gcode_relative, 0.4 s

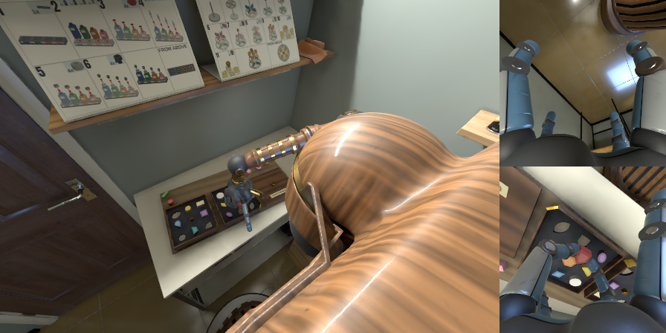R 439 -367 84, 1 0 -100, 46 89 0, 26, tips 0 -22 179, 139 0 163, 0 23 179, -143 0 160. L 88 613 264, 0 0 -100, 0 -100 0, 195, tips 0 110 179, 110 0 179, 0 -110 179, -110 0 179. Base. Head -47 47. Camera 88 -58 855, 46 -50 -73, -73 -68 0

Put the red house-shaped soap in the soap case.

T1 G91 G1 X-4.9 Y0.8 Z-23.6 A-0.1 B0.4 C-0.6 S22.6
T2 G91 G1 X0.4 Y-0.1 Z0.0
